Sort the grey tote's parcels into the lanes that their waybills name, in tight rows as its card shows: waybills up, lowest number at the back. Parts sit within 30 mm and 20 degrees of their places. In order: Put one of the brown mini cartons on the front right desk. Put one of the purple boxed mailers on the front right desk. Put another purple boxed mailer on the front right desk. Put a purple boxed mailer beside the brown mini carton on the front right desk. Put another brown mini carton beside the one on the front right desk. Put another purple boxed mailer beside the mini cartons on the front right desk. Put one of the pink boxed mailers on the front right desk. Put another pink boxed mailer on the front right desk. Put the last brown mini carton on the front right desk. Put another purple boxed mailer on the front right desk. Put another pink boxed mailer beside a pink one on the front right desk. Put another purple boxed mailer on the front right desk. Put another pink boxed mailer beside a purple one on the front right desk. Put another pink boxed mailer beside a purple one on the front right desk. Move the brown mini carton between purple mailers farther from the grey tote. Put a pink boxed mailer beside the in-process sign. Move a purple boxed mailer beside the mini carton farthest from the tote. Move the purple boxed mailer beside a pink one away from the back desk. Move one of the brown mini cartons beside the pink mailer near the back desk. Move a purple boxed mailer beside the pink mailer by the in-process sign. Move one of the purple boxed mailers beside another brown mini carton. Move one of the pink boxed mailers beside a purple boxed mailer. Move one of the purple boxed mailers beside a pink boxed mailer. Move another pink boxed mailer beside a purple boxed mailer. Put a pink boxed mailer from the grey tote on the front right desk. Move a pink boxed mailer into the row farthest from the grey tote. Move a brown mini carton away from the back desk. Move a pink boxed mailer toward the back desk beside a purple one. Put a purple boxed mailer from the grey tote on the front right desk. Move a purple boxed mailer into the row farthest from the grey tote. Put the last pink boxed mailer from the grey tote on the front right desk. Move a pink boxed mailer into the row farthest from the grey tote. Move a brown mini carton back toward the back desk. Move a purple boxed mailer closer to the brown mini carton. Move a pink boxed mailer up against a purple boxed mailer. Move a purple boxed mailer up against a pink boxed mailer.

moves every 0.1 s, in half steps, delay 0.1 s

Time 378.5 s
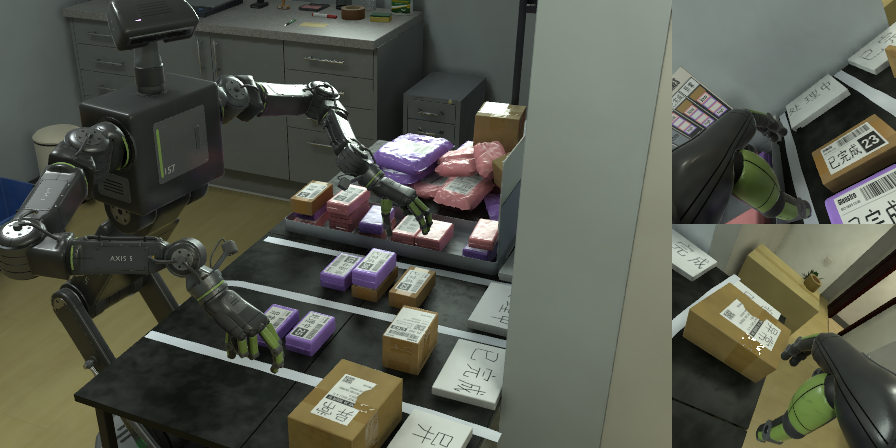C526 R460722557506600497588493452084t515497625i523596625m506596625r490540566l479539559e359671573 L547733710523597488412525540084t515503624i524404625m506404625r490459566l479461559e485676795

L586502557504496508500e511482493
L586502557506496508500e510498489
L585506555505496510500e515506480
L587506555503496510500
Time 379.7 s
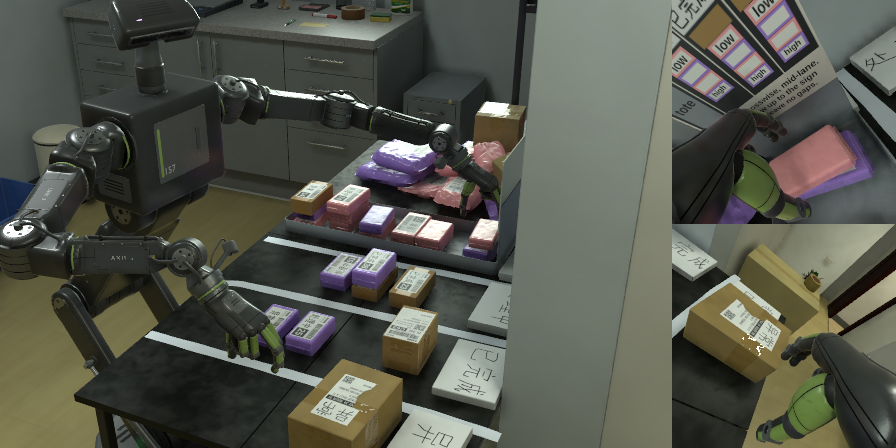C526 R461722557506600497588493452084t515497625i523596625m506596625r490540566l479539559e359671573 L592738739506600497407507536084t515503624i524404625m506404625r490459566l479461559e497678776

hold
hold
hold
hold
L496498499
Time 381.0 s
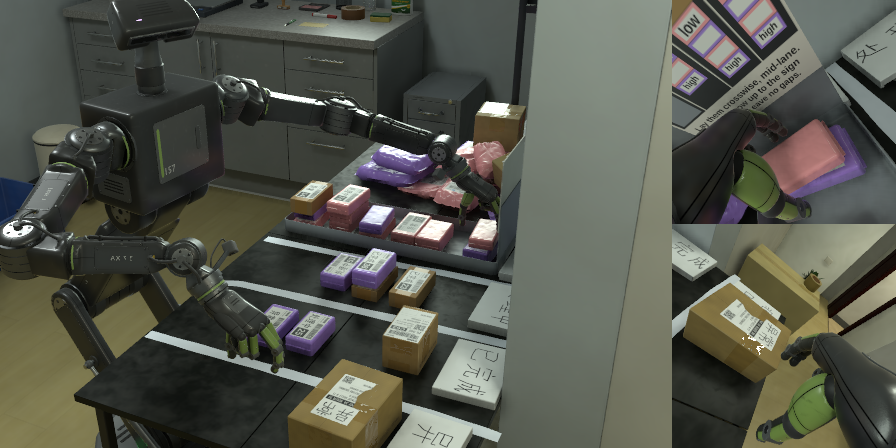C526 R461722557506600497588493452084t515497625i523596625m506596625r490540566l479539559e359671573 L591746736506600497408507538084t515503624i524404625m506404625r490459566l479461559e497682774

L490506503
L485504507
L480504508
L478504509i500503501m500502501
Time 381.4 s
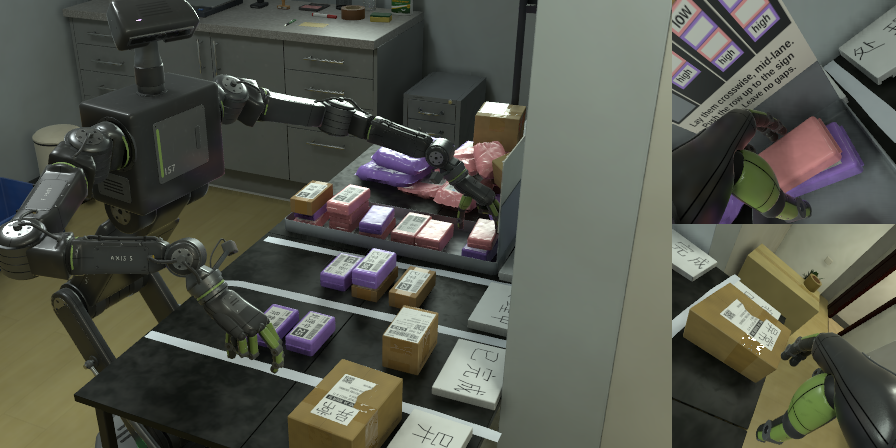C526 R460722557506600497588493452084t515497625i523596625m506596625r490540566l479539559e359671573 L589747737507600497408508538086t515503624i524402625m506402625r490459566l479461559e496682776

L478504509m500503501
L480502508i500504501
L485500507m500504500
L494484504i500504500m500504500
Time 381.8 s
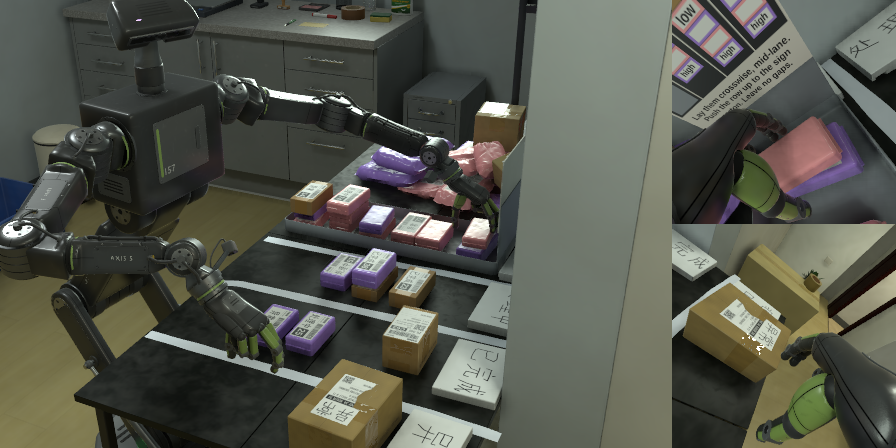C526 R460722557506600497588493452084t515497625i523596625m506596625r490540566l479539559e359671573 L586747738507600497408507538085t515503624i524403625m506403625r490459566l479461559e494681780

L503464503
L520450505m500501500
L528454505i500498500m500499500
L520472503m500498500
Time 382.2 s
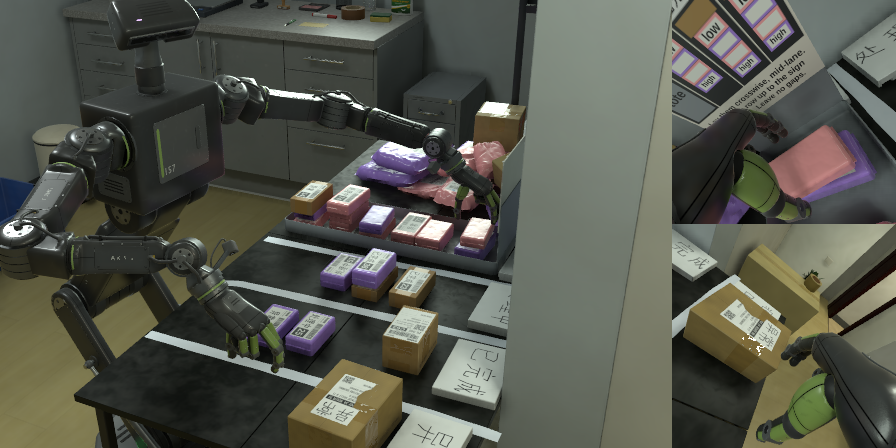C526 R461722557506600497588493452084t515497625i523596625m506596625r490540566l479539559e359671573 L590738740506600497408507538083t515503624i524405625m506405625r490459566l479461559e496679779

hold
hold
hold
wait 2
L486510485t500502500i500498500m500498500e499496504
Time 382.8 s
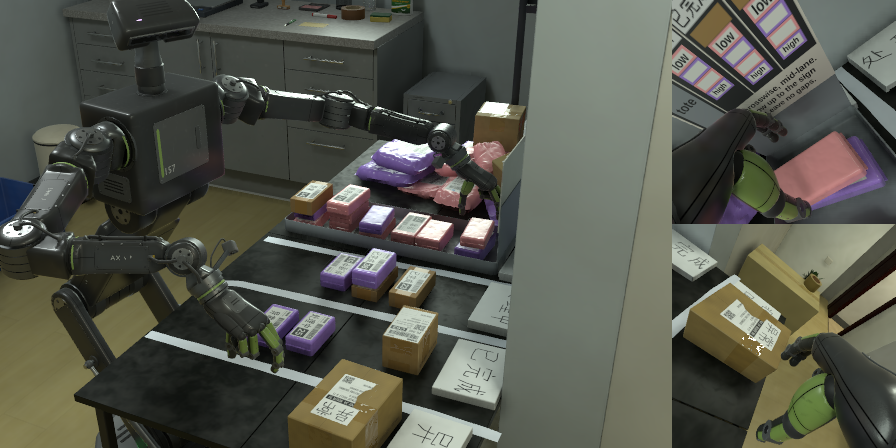C526 R461722557506600496588493452084t515497625i523596625m506596625r490540566l479539559e359671573 L591738739506600497408507538084t515503624i524404625m506404625r490459566l479461559e496679778

L475522468500498500500
L475534468t500501500
L481542476
L487546487
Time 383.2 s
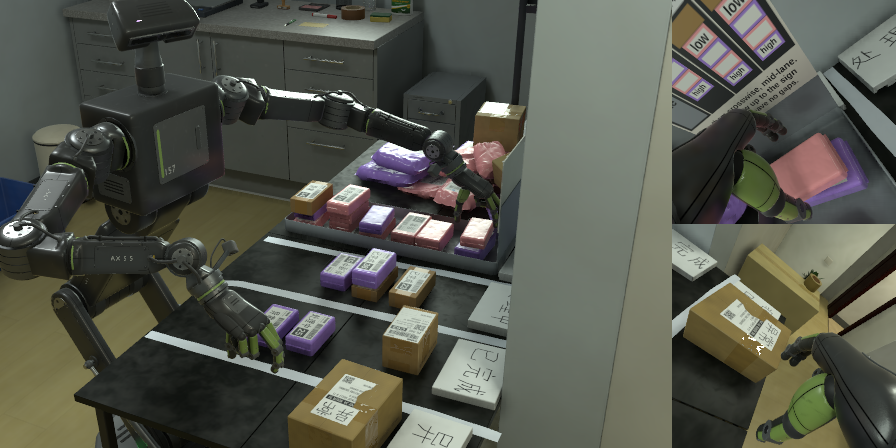C526 R460722557506600497588493452084t515497625i523596625m506596625r490540566l479539559e359671573 L587745734506600498407506537088t515505624i524402625m506402625r490459566l479461559e496680778

L495540496
L497524501
L498504499499498497500
hold
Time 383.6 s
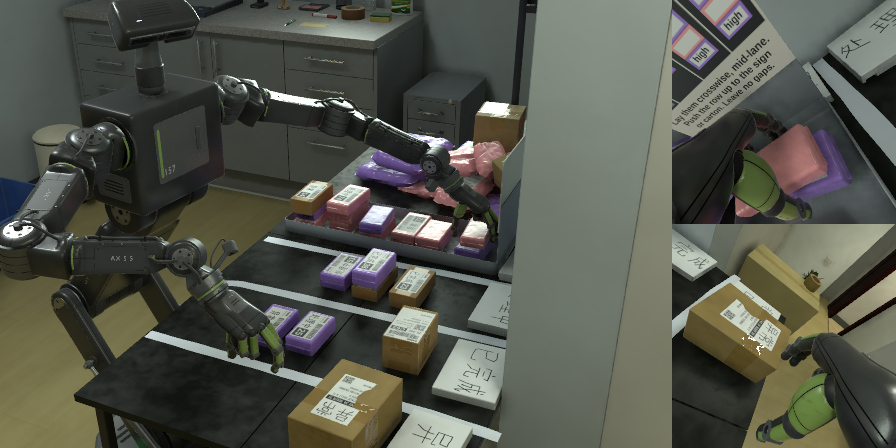C526 R461722557506600497588493452084t515497625i523596625m506596625r490540566l479539559e359671573 L586751733507600497407507537087t515504624i524402625m506402625r490459566l479461559e495683777

L497496501500500500500
hold
hold
Rt500494499i500506500m500507500 Lt500494500i500505500m500505500
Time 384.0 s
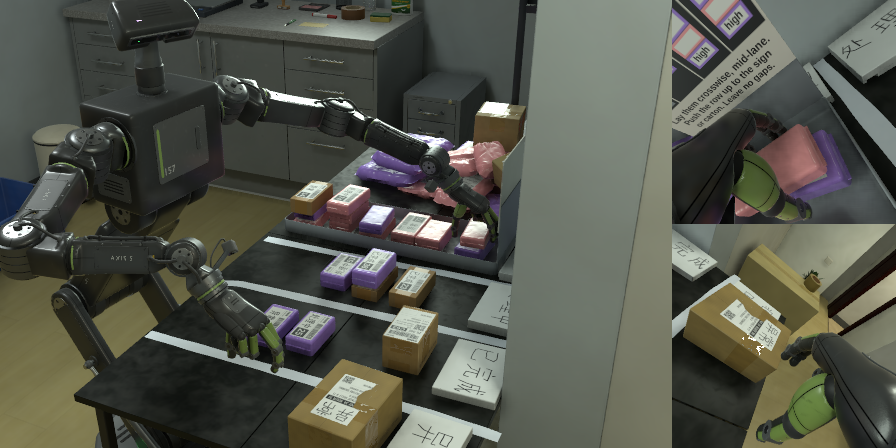C526 R461722557506600497588493452084t515497625i523596625m506596625r490540566l479539559e359671573 L586751733506600497407507537087t515504624i524402625m506402625r490459566l479461559e495683777

Rt500493499i500504501
Lt500494500i500505500m500505500
Ri500502500 Lt500494500i500505500m500505500
Lt500494500i500505500m500505500
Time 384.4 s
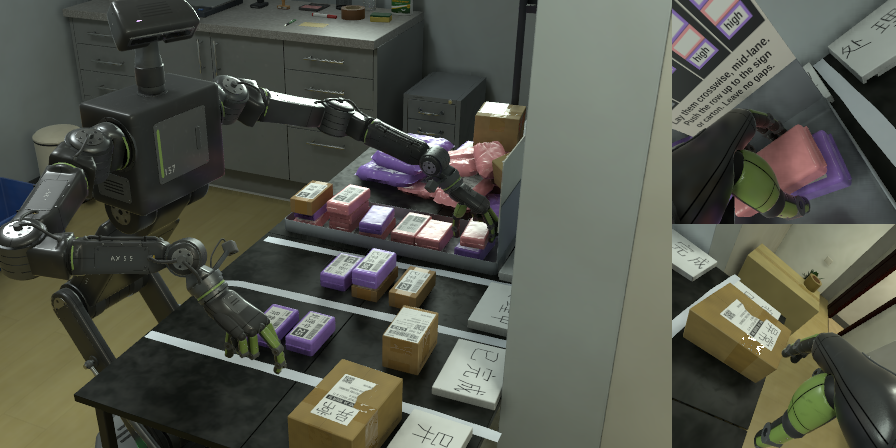C526 R461722557506600497588493452096t515491624i523601626m506603625r490540566l479539559e359671573 L586751733506600497407507537076t515498624i524407625m506407625r490459566l479461559e495683777

Lt500494500i500505500m500505500
Lt500495500i500505500m500505500
Lt500495500i500505500m500505500
Lt499500500i500501500m500501500
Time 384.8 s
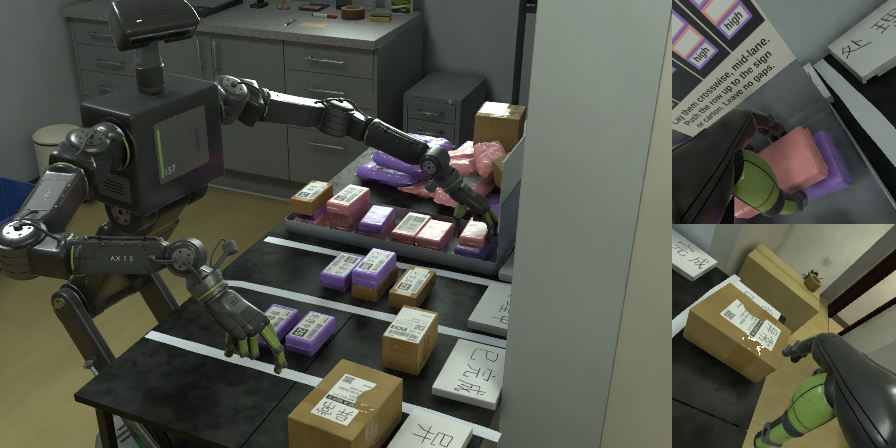C526 R461722557506600497588493452096t515490624i524603625m506603625r490540566l479539559e359671573 L586751733506600497407507537064t515492624i524413625m506413626r490459566l479461559e495683776

Lt500487499i499505500m500505499r500500499l500500499
Lt501474497i499511500m500511498r500500497l501500498
Lt503465494i499517499m499516497l501500497
Lr500500497
Lt503466493i499519498m499518496r500500497l501500497
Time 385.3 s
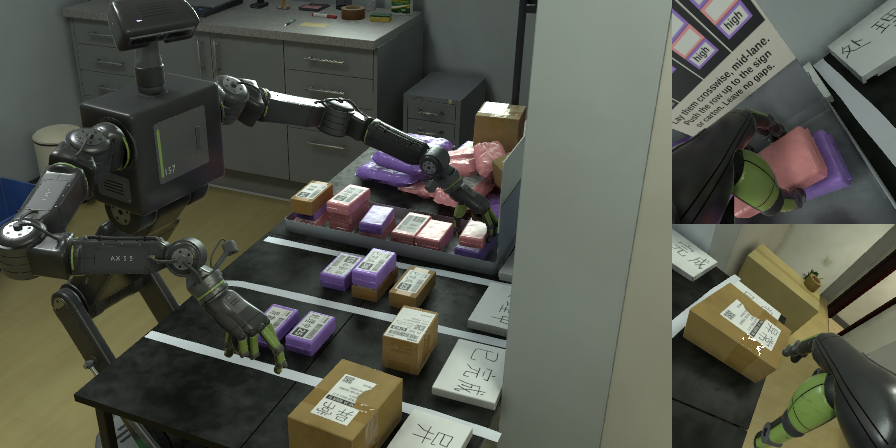C526 R461722557506600497588493452096t515490624i524603625m506603625r490540566l479539559e359671573 L586751733506600497407507537060t515489624i524414625m506414625r490459563l479461557e495683777

L498494499
L496470499r500500497l500499498
R499498504502500501500 L491444495497498501500r500500497l500500498
R501494515509502499500 L474432478490496509500
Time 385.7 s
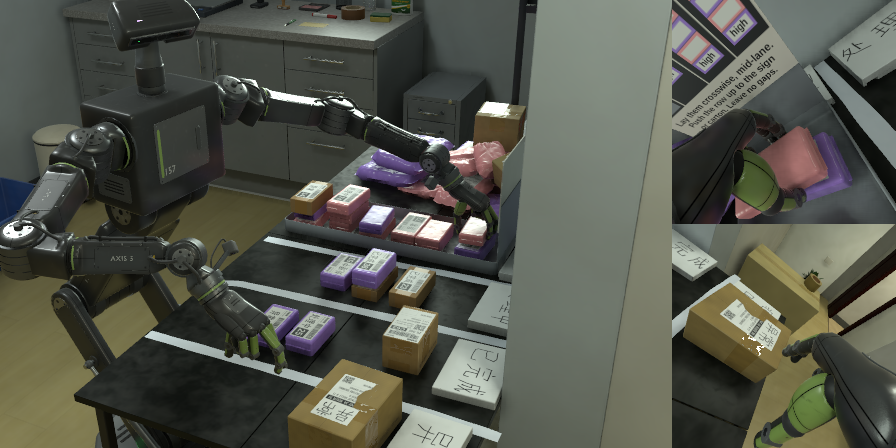C526 R461722557506600497588494452096t515490624i524603625m506603625r490540566l479539559e359671573 L586746733506600497407507536060t515489625i524415625m506414625r490460559l479460554e495681779

R507490530518506498500 L455436459483492518500m500517497r500499498l500499498
R511488542528510497500 L442448448480490523500
R513486549535510497500 L439458443476490526500
R514486551535510497500 L437464442476490528500r499499499l500499499
